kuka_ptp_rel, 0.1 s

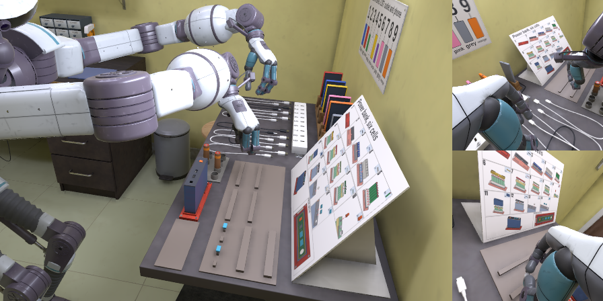R joints 135 0 -98 83 71 -108 137, 771 176 64, 7 3 -100, 55 -84 2, 0, tips 24 44 133, 28 69 136, 9 56 79. L joints 123 71 -71 86 113 -74 -12, 758 445 170, -17 -26 -95, -84 54 1, 30, tips 21 -32 153, 30 -83 155, 6 -83 154. Torso joints 274. Base. Camera 855 -712 578, -14 86 -50, 98 18 4

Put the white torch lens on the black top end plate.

R: PTP_REL {A1 0.43, A2 3.49, A3 -0.25, A4 4.96, A5 -1.35, A6 2.11, A7 -2.64}
L: PTP_REL {A1 -0.43, A2 -0.09, A3 -0.19, A4 -0.14, A5 -0.01, A6 0.33, A7 -0.23}
L: GRIP(30.4)
SET_torso({t1 3.8})
